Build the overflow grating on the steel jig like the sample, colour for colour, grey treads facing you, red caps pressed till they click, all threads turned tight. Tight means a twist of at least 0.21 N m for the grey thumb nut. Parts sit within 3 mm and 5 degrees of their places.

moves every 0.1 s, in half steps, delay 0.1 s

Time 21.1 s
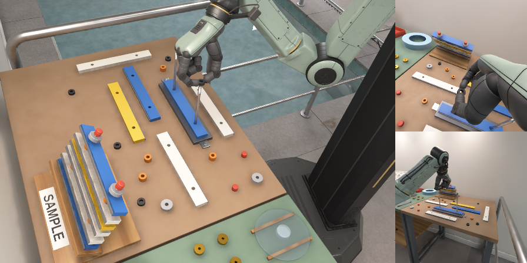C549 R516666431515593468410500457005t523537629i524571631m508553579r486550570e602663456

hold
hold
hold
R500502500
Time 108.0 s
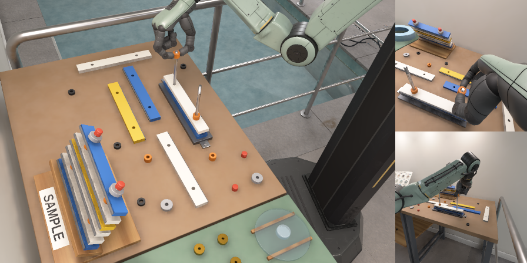C549 R500673464517593466410501457006t523537628i524572631m508552581r487550572e587657470

R500572500
R500570500t501503500i501496499
R500566500i501496498m500501499r500500499
R500556500t501504499i501495498m500501497r500500498
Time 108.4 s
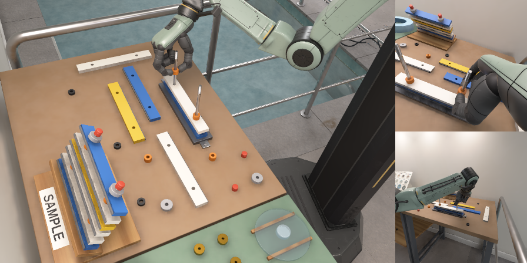C549 R499689464517592466410501456006t523537628i524571631m508552581r487550572e591659468

R500536500r500501497
R500520500m500500497
Rt500503499i500497499
Rt500502499i500498499m500500501r500500501
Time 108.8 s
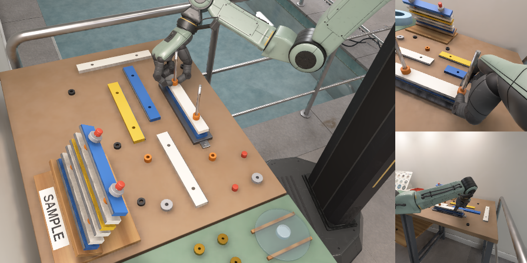C549 R499698464517592466410500457006t523537629i524571631m508553578r487551569e593660467

Rm500500503r500499502
R500502500r500499503
Rt500501500i500498499
Ri500499500m500500499r500500499
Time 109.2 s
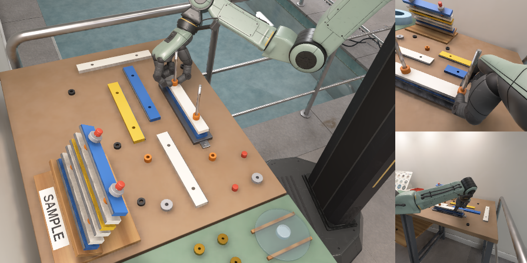C549 R499698464517593466410500457006t523537628i524571631m508553580r487550571e593660467

R500500500t500499500i500501500m500500498r500501498
hold
R500498500t500499500i500501500
R500492502500502500500t500498500i500501500
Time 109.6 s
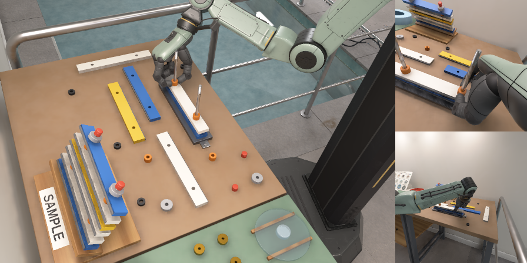C549 R499698464517593466410500457007t523536628i524572631m508553579r487551570e593660467

R496484507502506500500t500496500i499503500
R485474522505520503500t500493501i499508500m500499503r500499503
R470468539509536504500t500491502i499511500m500499506r500498506
R450476557514556503500t499490502i499512500m500500507r500499506
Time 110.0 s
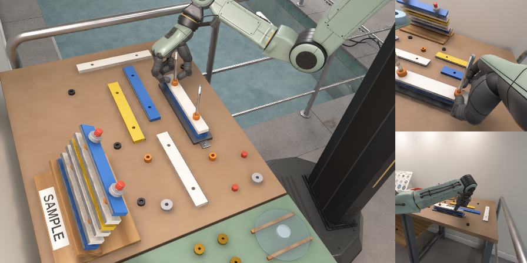C549 R498695467513593467407500464014t523532629i523576631m508553579r487551570e594660467

R431488568518572504500t499493500i499509499m500500507r500499506
R427502561520574502500t499497498r500499504
R427512548518570500500t500501499m499500503r500499503
R428518543519566498500
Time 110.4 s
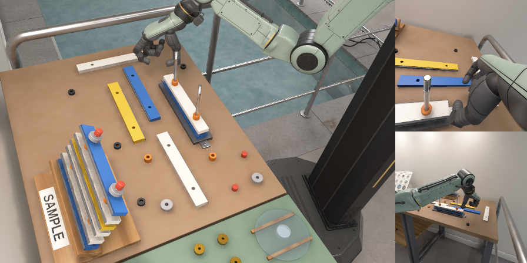C549 R484692480498597475401501511029t522522629i522588630m508552588r487549578e593660466

R427524538517564495500t500501500m500500501
R425526536518564493500
R432522531516558493500
R444516525511546494500
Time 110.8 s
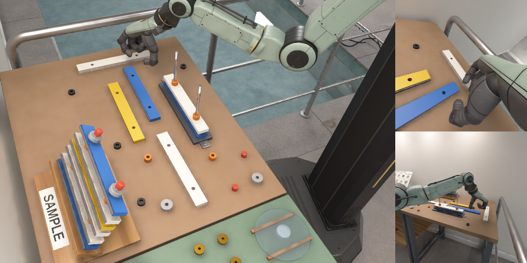C549 R468697490494599488418502557028t522524629i522589630m508552589r487548579e581656463

R453516521509540496500
R455514521509538496500
R457514520507534493500
R462512519506530493500
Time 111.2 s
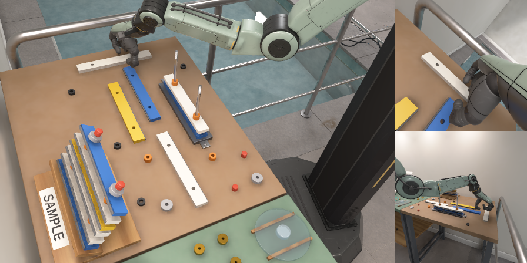C549 R457701496496600496441501581028t522524629i522589630m508552589r487548579e566647463

R469510514505526495500
R480504506504516499500
hold
R502498500
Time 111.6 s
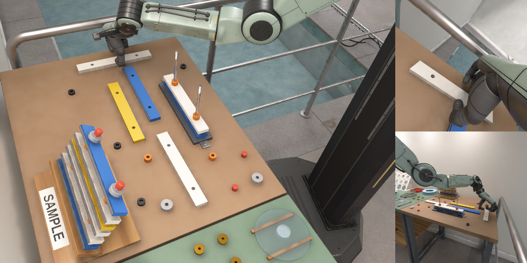C549 R450703499500600500457500590028t522524629i522589630m508552589r487548579e553636463

hold
hold
hold
R498508500500500498500
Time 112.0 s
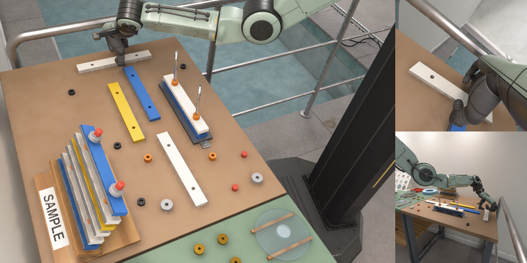C549 R451703499499600500457500590028t522524629i522589630m508552589r487548579e553636463

R498516500
R498524500
R500526500
R500522500
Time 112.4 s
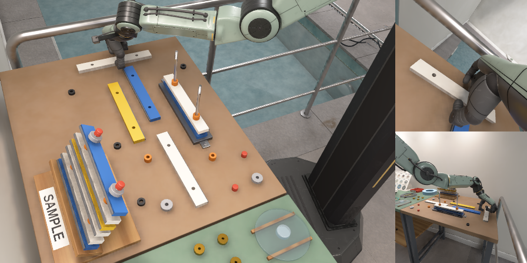C549 R450706499500600500457500590028t522524629i522589630m508552589r487548579e551634463

R500514500
R500506500
Ri500500501
hold
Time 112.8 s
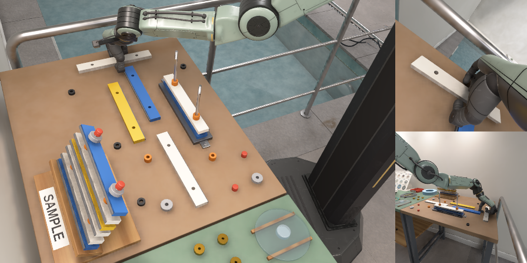C549 R450709500500600501457499590028t522524629i522588630m508552589r487548579e550633463

hold
Rt500504500i500498501
Rt500505500i500496501
hold
Rt500504500i500496501
R502506498i500496501
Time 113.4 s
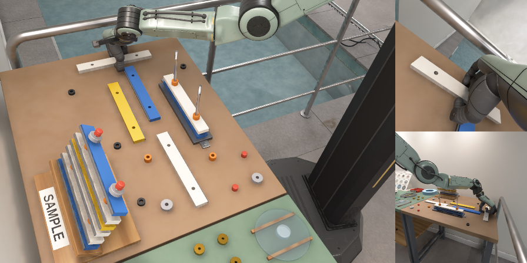C549 R450709500500600501457499590022t522528629i522585630m508552589r487548579e550633463

Ri500495501
Rt500502500i500495501
Rt500499500i500499500
Rt500501499i500498499m500500498r500500498
Rt501504498i501496498m500500496r500500496
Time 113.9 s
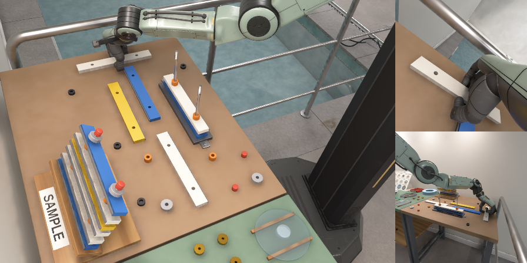C549 R450709500500600501457499590018t522530629i523581631m508552589r487548579e550633463

hold
Rt501506499i501495499m500500496r500500496
Rt500505499m500500496r500500497
Rm500500496r500500497
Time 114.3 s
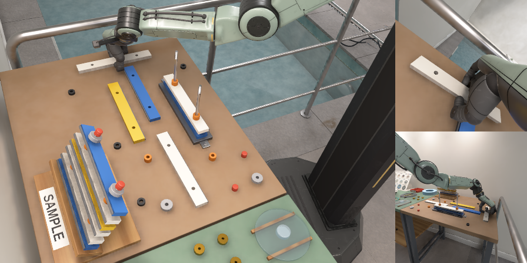C549 R450709500500600501457499590017t523531628i523581629m508552585r487548575e550633463

Ri500494499m500500496r500501497
R502500498m500500496r500501497
R504492499
R514484503500506500500m500500497r500501497
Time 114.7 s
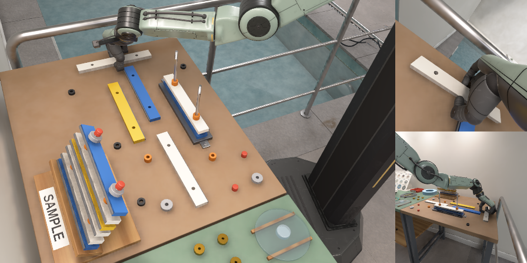C549 R450709499500600500457500590016t522531629i523581630m508553580r487549571e551634463

R529474510500514500500
R554472515500522500500i501494498m500501498r500501498
R579480522500532500500r500502499
R595488525500538498500
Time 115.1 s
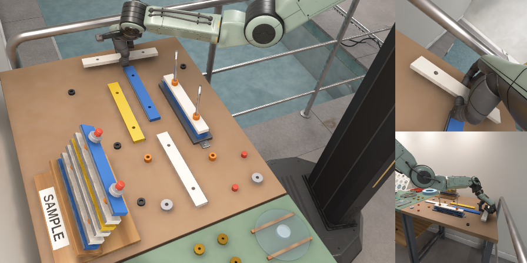C549 R457705501500600500466500594016t522531629i523580630m508553577r487550568e556639462

R601494527500540498500
R605500527500540498500
R605504527498540498500
R595506525498536498500
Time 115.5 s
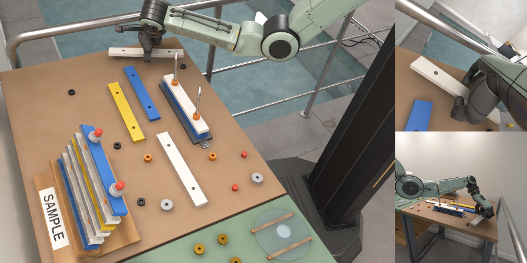C549 R479703507499600500495499600017t522531629i523580630m508553576r487552568e570650462

R579512522500530498500
R556518515500520498500
R531522508500512498500
R514520503
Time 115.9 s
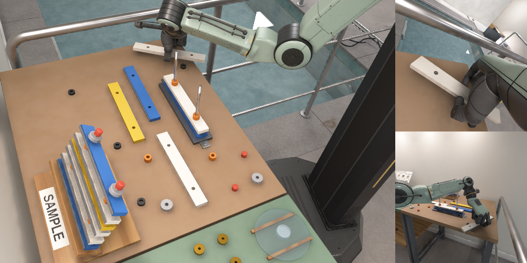C549 R495705511499600500516500599017t522531629i523580630m508553576r487552568e579655463

R504514501500502498500
R500508500
hold
hold
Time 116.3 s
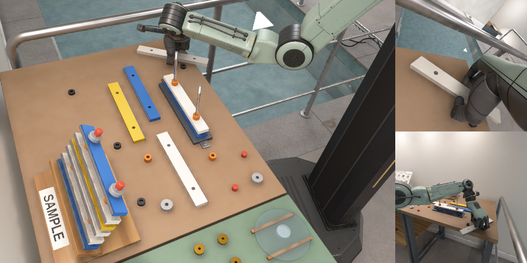C549 R497709512500600500519500598017t522531629i523580630m508553576r487552568e580655463

Rt501504499i501496499
Rt500501500i500498500
Rt500499500i500501500
R500498500
R500492500500498500500t500499500i500501500
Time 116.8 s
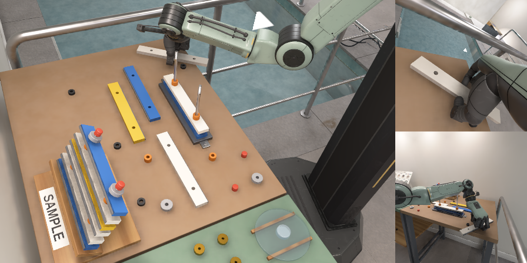C549 R497709512500600500519500598018t523530629i523582631m508553576r487552568e580655463

R500484500500494500500t500499500i500501500
R500478500500480498500t500496500i500503499
R500474500500464498500t499494500i499507500m500499504r500498504
R498480500500444500500i499506500m500499508r500497507
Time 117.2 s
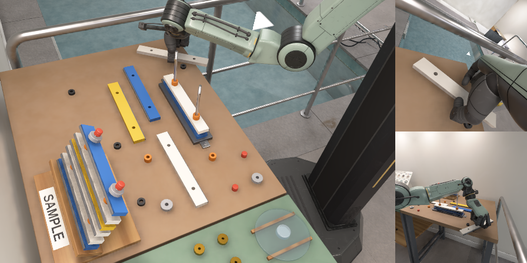C549 R497705512501600500508500600022t522527629i523584630m508553576r487552568e581656462

R498488502500430500500m500498509r500497508
R500492502500428500500m500500508r500499507
R498494500500430500500m500501505r500500505
R498498500500432500500m500501503r500500503
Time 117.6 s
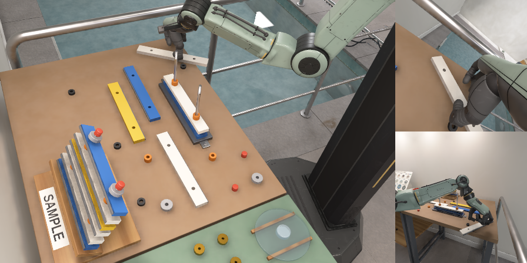C549 R497702512502600501464500593028t522524629i522589630m508552586r487549576e592660462

R500498502500436502500m500500502
R500498502498438502500
R500498500498438502500
R500498502498440502500
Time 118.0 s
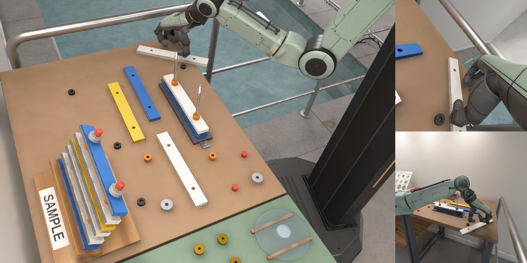C549 R497702512502600501424501565028t522524629i522589630m508552589r487549579e599662463

R500500502498440502500r500500501
R498500502498440502500
R498500500498438502500
R500502500498436500500
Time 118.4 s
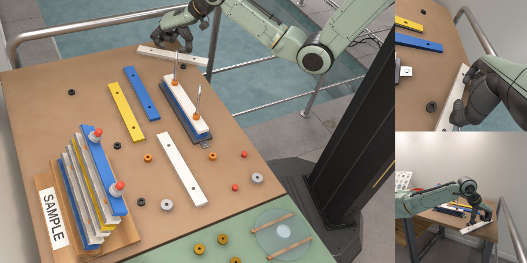C549 R496702512501600501403500524028t522524629i522589630m508552589r487549580e600662467

R500502502498436500500
R500502502496432499500
R500502500496426499500
R500502500496424499500
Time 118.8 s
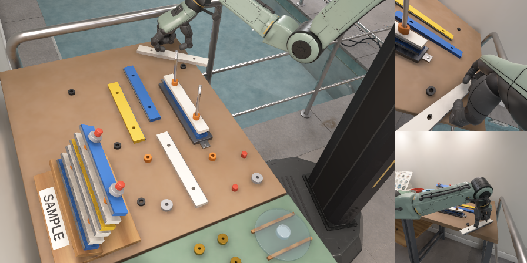C549 R496702512500600501406500467028t522524629i522589630m508552589r487549580e593658475

R500502500498422498500
R498502500498420498500
R498502500498418498500
R500502500498422498500
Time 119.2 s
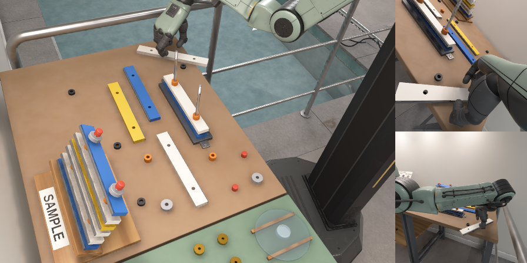C549 R496703512500600501441500419028t522524629i522589630m508552589r487549580e580650487

R500500498498438500500
R500500498500458500500
R500500498500476498500
hold
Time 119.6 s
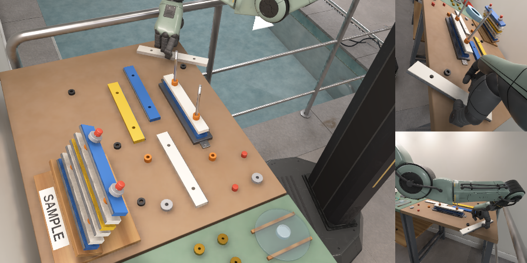C549 R496703512499600500479500402028t522524629i522589630m508552589r487549580e568639493

hold
hold
R502506502500502500500
R502516502
R502524500
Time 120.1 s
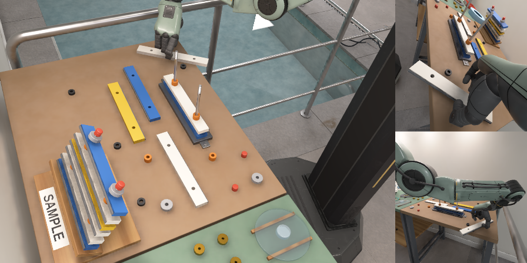C549 R496704512500600500481500402028t522524629i522589630m508552589r487549580e567637494

R500526500
R500522500
R500514500
hold
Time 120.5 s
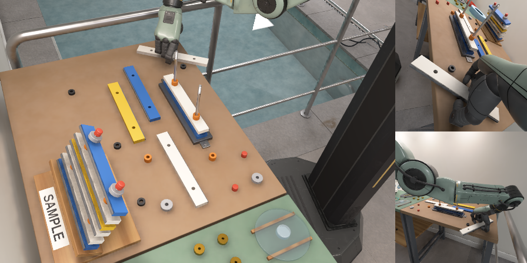C549 R496709512501600500480500402028t522524629i522589630m508552589r487549580e566636495

hold
Rt501502500i500499501
Rt501506500i501496501
hold
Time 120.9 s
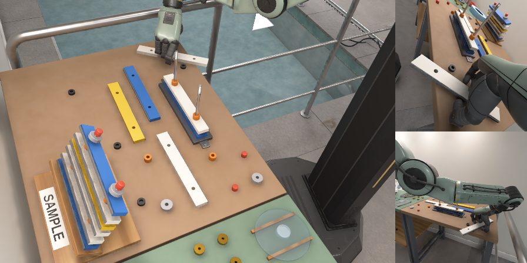C549 R496709512500600500480500402027t522525629i522589630m508552589r487549580e566636495

Ri500495501
Ri500495501
Rt500501500
Rt500502499i501495500
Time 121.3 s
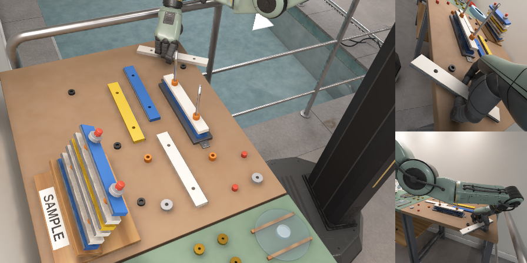C549 R496709512500600500480500402019t523530629i523583630m508552589r487549580e566636495

Rt500498499i500499500
Rt500500499i500498499m500500499r500500499
Rt500503499i500497499m500500496r500500496
R502504500t500506499i500496499
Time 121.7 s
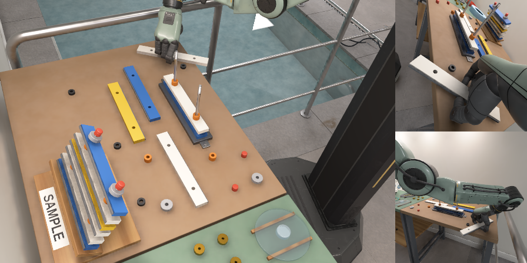C549 R496709512500600500480500402019t522529628i523581629m508552589r487549579e566636495

Rm500500496r500500496
Rt501505499i501495499m500500496r500500497
Rm500500496r500500497
Ri501494499m500500496r500500497
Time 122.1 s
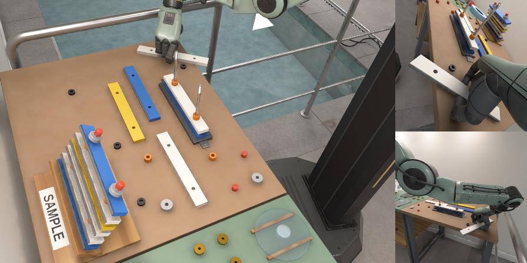C549 R496709512500600500480500402016t523531628i523580629m508552583r487549574e566636495

R502502500500502500500t500505499m500500496r500501497
R502492498
R501480494500502500500m500500497r500501497
R503462486500508500500
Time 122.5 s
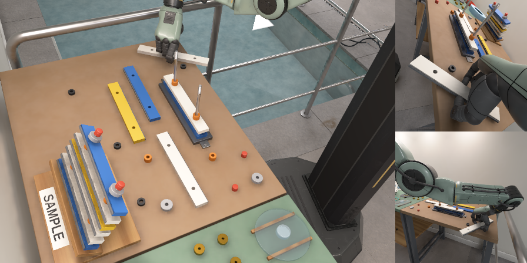C549 R496708512500600500479500402016t523531629i523580630m508552579r487550571e567637494

R507448477500514500500m500501498r500501497
R510444469500518500500
R512440462500522500500
R511440457500526500500
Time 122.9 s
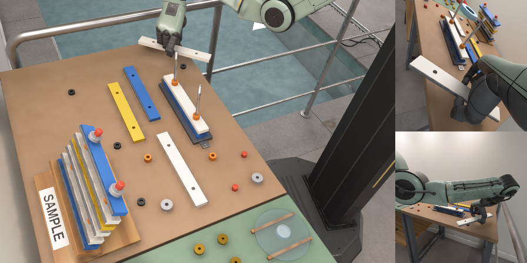C549 R498697507500600501468500405017t523531629i523580630m508553576r487551568e572644489

R511438455498528500500
R514434452498530500500
R517430446498530498500
R517428438498532498500
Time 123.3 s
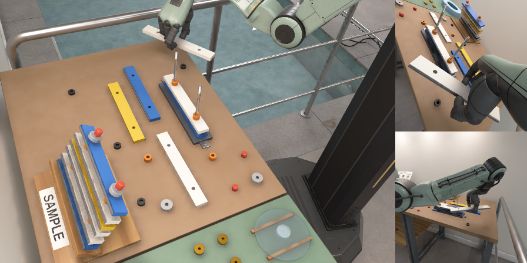C549 R500685498499600501451500413017t523531629i523580630m508553576r487551568e580651482

R516428432498536500500
R518430422498538500500
R519436408498538500500
R519448396498538500500
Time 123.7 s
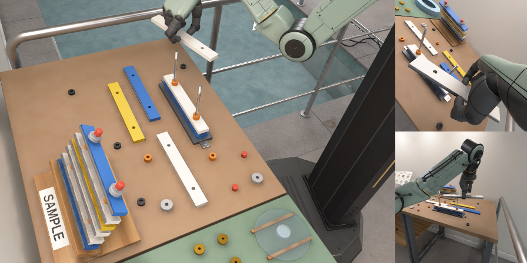C549 R504667481500600501427500432017t523531629i523580630m508553576r487551568e586656474

R515466387498534500500
R510484390498530500500
R509500406498522500500
R506510430500514500500
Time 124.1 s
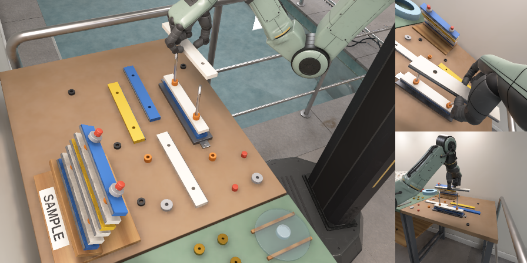C549 R507661457500600500412500452017t523531629i523580630m508553576r487551568e593660462

R502514460500508500500
R499510484
R501506496
hold
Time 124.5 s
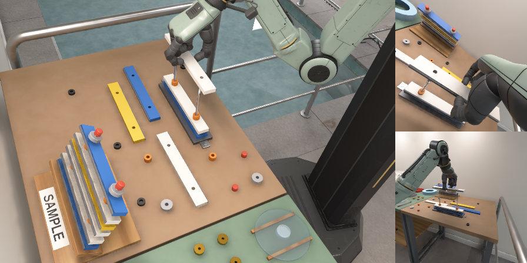C549 R508663449500600501410500457017t523531629i523580630m508553576r487551568e597662457

hold
hold
hold
R500504500
R498508500500502500500
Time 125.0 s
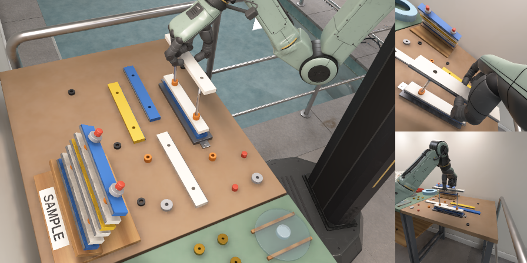C549 R508664449500600500410500457017t523531629i523580630m508553576r487551568e597662457

R498510500
R500514500
R500516500
R500514500
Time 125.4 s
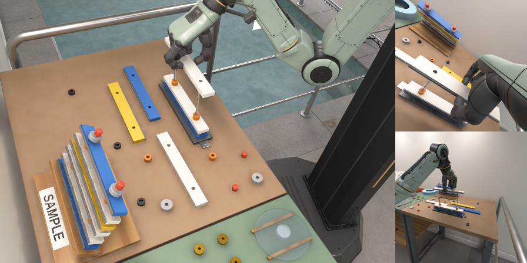C549 R508666449500600500409500458017t523531629i523580630m508553576r487551568e599663457

R500510500
R500508500
R500504500
hold
